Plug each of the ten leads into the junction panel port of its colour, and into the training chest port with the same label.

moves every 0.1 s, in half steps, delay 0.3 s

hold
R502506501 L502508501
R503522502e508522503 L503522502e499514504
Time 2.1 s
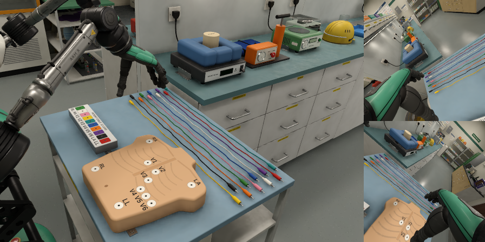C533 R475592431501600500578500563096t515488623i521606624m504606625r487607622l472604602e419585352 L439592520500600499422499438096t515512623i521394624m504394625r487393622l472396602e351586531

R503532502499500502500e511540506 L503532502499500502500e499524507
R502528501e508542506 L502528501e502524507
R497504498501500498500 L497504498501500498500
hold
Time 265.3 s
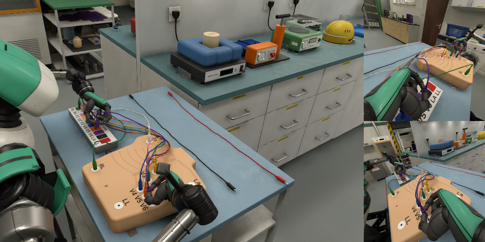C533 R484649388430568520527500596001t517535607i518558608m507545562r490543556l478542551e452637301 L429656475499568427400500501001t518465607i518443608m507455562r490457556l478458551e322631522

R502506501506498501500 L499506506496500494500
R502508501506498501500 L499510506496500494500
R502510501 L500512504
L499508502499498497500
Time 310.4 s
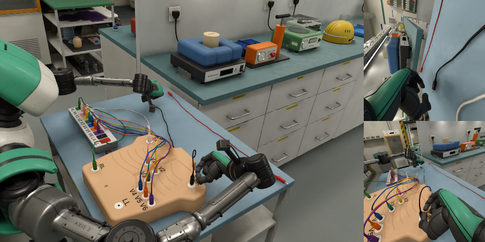C533 R516649406432573507510500600000t518537605i519556607m506544573r490540566l479539559e482627331 L470663543462573556418500443005t517468606i518438608m506457574r490460566l479461559e386634522

Rt499499502i499503502m500500501r500500501
Rl500500501
hold
hold
R488500501
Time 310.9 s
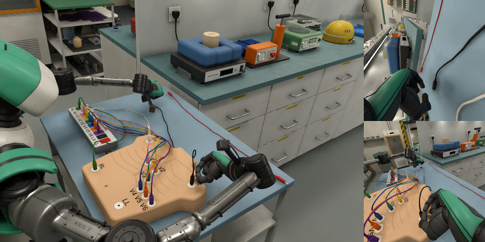C533 R516649406432573507510500600000t518537606i519556608m506543574r490540566l479539559e482627331 L470663543462573556418500443005t517468606i518438608m506457574r490460566l479461559e386634522

R479502503
R484510501
R494518499
R500522500
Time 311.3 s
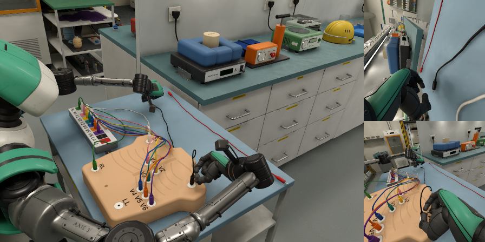C533 R515649406432573506510500600000t517537607i519557608m506543574r490540566l479539560e482627330 L470663544462573556418500443005t517468606i518438608m506457574r490460566l479461559e386634522

R500524500
R500528500t499499501 L500500500
R500526500
Rt498499501
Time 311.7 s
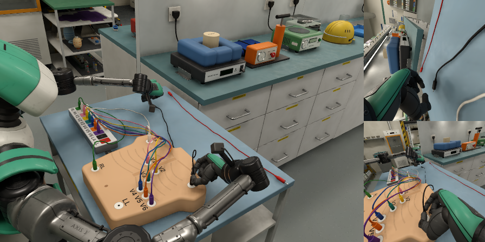C533 R513652406432573507510500600000t519538606i519557607m506543574r490540566l479539560e481628328 L470663543462573556418500443005t517468606i518438608m506457574r490460566l479461559e386634522

R503524499t499502500i500498500r500500499
R503524499497500501500t499507497i501493497m500500497r500500497l500500498
Rt500513494i502488495
Rt500517492i503486493m500500497r500500497l501500497
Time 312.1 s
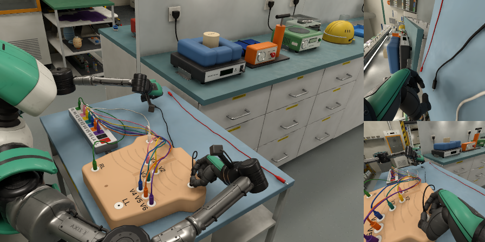C533 R513652406432573507510499600000t520537605i519556606m506543574r490540566l479539560e481629328 L470663543462573556418500443005t517468606i518438608m506457574r490460566l479461559e386634522

Rt500517491i503485492m500500497r500500497 L504500500e499482502
Rm500500497r500500497l501501498 Le499466502
Ri503486493m500500497r500500497l501501498 Le497458501
Le498458499
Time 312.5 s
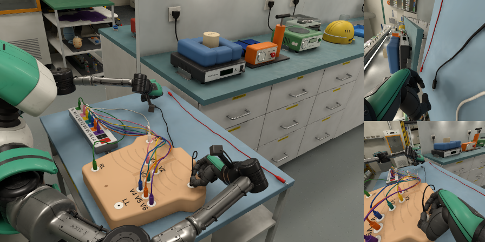C533 R513653406433574507510499600000t520537604i519556605m506543570r490540562l479539556e481629328 L470663543462574556418500443005t517468606i518438608m506457574r490460566l479461559e386632522

Rt500516492m500500497r500501497l500500498
hold
Ri503487493m500500497l500500498
Rr499501498
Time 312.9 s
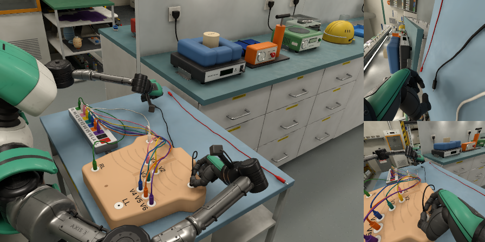C533 R513653406433574507510499600000t520537604i519556605m506543567r490540559l479540554e481629328 L470663543462573556418500443005t517468606i518438608m506457574r490460566l479461559e386625522

hold
Rt500515493i503488494m500501499l500501499
R501516498t500507497i501494498 L505504503499496502500
R501506498t500499500i500499500m500500501r500500501l500500501 L510512503499490502500
R501496498i500501500m500499501 L513516504502484501500e527498486
R501488498t500498500i500502500 L512514503502482501500
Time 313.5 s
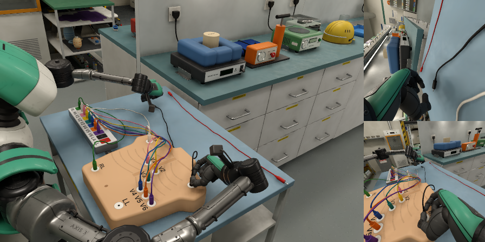C533 R513653406433574507510499600000t520537604i519556605m506544564r490542556l479541552e481629328 L470663543462573556418500443005t517468606i518438608m506457574r490460566l479461559e386625522

R505472498t500498500i500503500 L509512504500482500500
R512454497t499497501i499504501m500500504r500500502l500500502e506480514 L507512503500484500500
R519444498t498498502i499503502m500500506l500500503 L507514503500484500500
R526436497i499502502m500500506r500499506l500500503 L507516503500486500500
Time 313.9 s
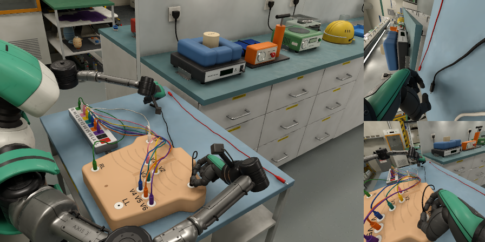C533 R513652406432573507510500600000t520536604i519557605m506543564r490541557l478541553e481629328 L472666544455573552424500435005t517468606i518438608m506457574r490460566l479461559e391625520

R526444497t499499501i500501501m500500505l501498503 L505520504500488500500
R523452498t499499500m500500502r500500503l501498503 L502520505500492500500
R513468500m500500502r500500502l501499503 L497520505500494500500
R504486500m500501502r500500502 L496520505
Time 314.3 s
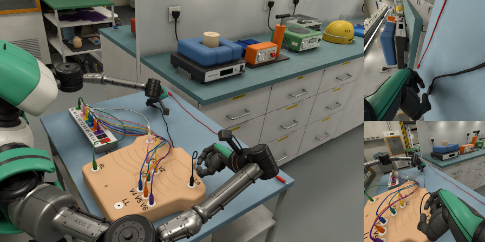C533 R518638405432573507510500599004t518533606i518561608m506543571r490541562l478540556e484624334 L473669545449573545433500426005t517468606i518438608m506457574r490460566l479461559e397627515

L496516503
Rr500500501
Lt500501501
Lt500498501i500503501
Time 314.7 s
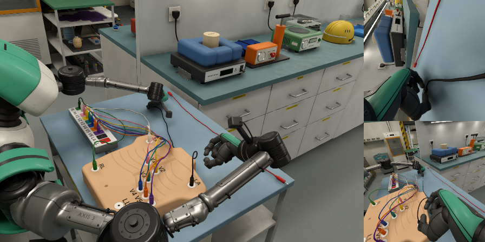C533 R521633406432573507510500599005t518533606i518561608m506543573r490540565l479539559e485622337 L473673546447573543436500423005t517468606i518438608m506457574r490460566l479461559e398629515

Lt500496501i500504501
Li501505500
L497508501i501505500
Lt501503500i500501500
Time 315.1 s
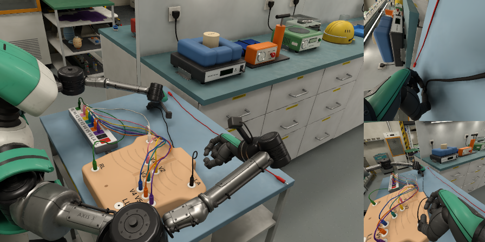C533 R521633405432573507510500600005t518533606i518561608m506544574r490540566l479539559e485622337 L473673546447573544436500423005t517467606i518438608m506457574r490460566l479461559e398629515

Lt501497497i501505497m500499499r500500499l500500499
Lt502492495i502509495m500500497r500500497l500500497
Lt502488494i502512494m500500497
Li502511495m500500497r500500497l501500497
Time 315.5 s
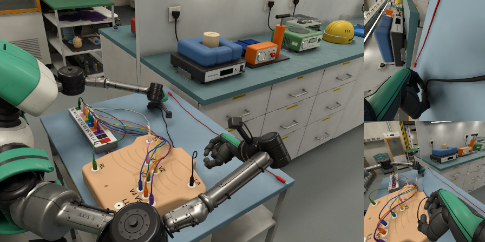C533 R521633405432573507510500599005t518533606i518561608m506544574r490540566l479539559e485622337 L473673546448573544436500423001t517465607i518441608m506457574r490460566l479461559e398629515

Lm500500497r500500497
Li502512494m500500497r500500497l500499498
Lm500500497r500500497l500500498
hold
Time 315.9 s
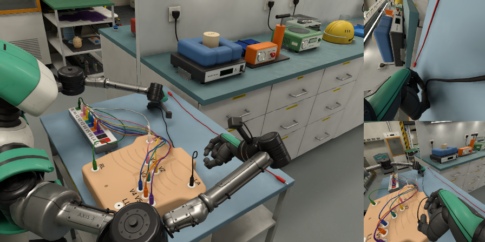C533 R521633405432573507510500599005t518533606i518561608m506544574r490540566l479539559e485622337 L473673546447573544436500423000t517464605i518441607m506457571r490460563l479460556e398629515

Lm500500497r500499497l500499498
hold
hold
R501500503 Lm500499498r499499499l500499499
hold
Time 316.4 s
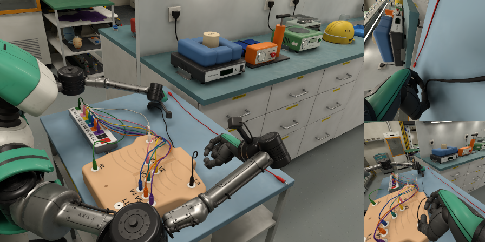C533 R521633405432573507510500599005t518533606i518561608m506544574r490540566l479539559e485622337 L473673546447573544436500423000t517464606i518441607m506457565r490459558l479459553e398629515

hold
L498504499499502502500m500499499r500499499
L499488497492504498500
L499470493487506496500
L499456488484508492500t502490494i502510495r500499499
L499454484484510492500t501494496i501506497l500500499
